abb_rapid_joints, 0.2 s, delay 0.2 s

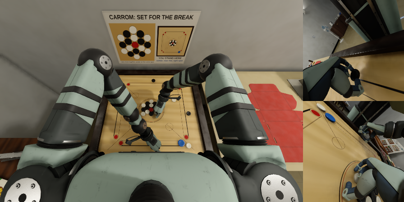R joints 100 -1 20 83 -5 -48 -137, 388 -55 -2, -1 0 -100, -86 51 1, 22, tips 13 16 91, 14 62 91, 6 37 55, -9 35 49. L joints 105 -7 28 128 -8 6 -114, 176 -10 22, 0 1 -100, 64 77 0, 15, tips 14 -20 90, 15 -58 91, 6 -37 57, -8 -34 51. Torso joints 729. Base. Head 0 62. Camera 119 -1 683, 47 0 -88, 0 -100 0
T_ROB_R: MoveAbsJ [100.4,-0.6,20.2,83.0,-4.9,-47.6,-136.9], vmax, fine, tool0;
T_ROB_R: g_MoveTo 21.8;
T_ROB_R: Set_thumb [13.1,15.6,90.9];
T_ROB_R: Set_index [13.7,62.5,90.7];
T_ROB_R: Set_middle [5.5,37.4,54.9];
T_ROB_R: Set_ring [-9.0,35.5,48.6];
T_ROB_L: MoveAbsJ [104.7,-7.2,28.5,127.9,-8.0,6.4,-113.8], vmax, fine, tool0;
T_ROB_L: g_MoveTo 14.8;
T_ROB_L: Set_thumb [14.1,-20.1,90.2];
T_ROB_L: Set_index [14.5,-58.1,91.0];
T_ROB_L: Set_middle [5.6,-36.9,57.4];
T_ROB_L: Set_ring [-8.1,-33.8,51.3];
Set_torso [728.8];
Set_base [0.0,0.0,0.0];
Set_head [-0.1,62.0];

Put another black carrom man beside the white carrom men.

T_ROB_R: MoveAbsJ [99.5,-0.4,19.7,79.6,-5.3,-50.4,-137.2], vmax, fine, tool0;
T_ROB_R: g_MoveTo 20.6;
T_ROB_R: Set_thumb [13.2,16.6,90.7];
T_ROB_R: Set_index [13.7,62.4,91.7];
T_ROB_R: Set_middle [5.5,36.7,60.9];
T_ROB_R: Set_ring [-8.0,33.8,54.4];
T_ROB_L: MoveAbsJ [105.9,-1.4,26.0,126.4,-9.8,5.9,-110.9], vmax, fine, tool0;
T_ROB_L: g_MoveTo 0.0;
T_ROB_L: Set_thumb [14.5,-22.6,89.1];
T_ROB_L: Set_index [15.1,-54.5,90.0];
T_ROB_L: Set_middle [5.6,-37.9,53.8];
T_ROB_L: Set_ring [-8.1,-34.7,48.2];
Set_base [-0.1,0.1,0.0];
